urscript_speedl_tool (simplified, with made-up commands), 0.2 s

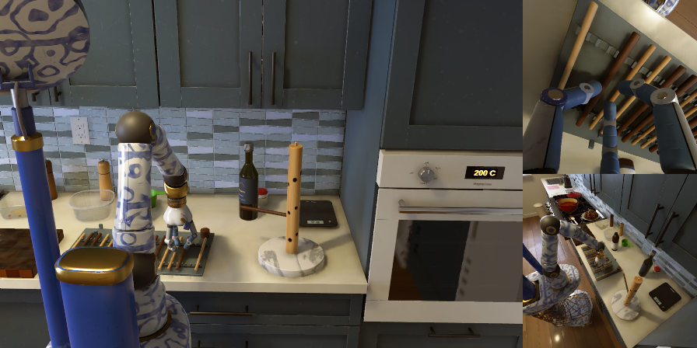R -256 843 1411, 0 100 1, -100 0 5, 25, tips 0 -21 147, 18 10 146, -18 10 147. Base. Camera 906, 1 38 92, 100 -1 0

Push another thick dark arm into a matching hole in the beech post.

speedl(in_tool([-0.087, 0.005, 0.102, 0.00, 0.00, 0.00]), a=5)
rq_move(210)
set_thumb([0.000, 0.000, 0.000])
set_index([0.000, 0.000, 0.000])
set_middle([0.000, 0.000, 0.000])
set_base([0.000, 0.000, 0.00])
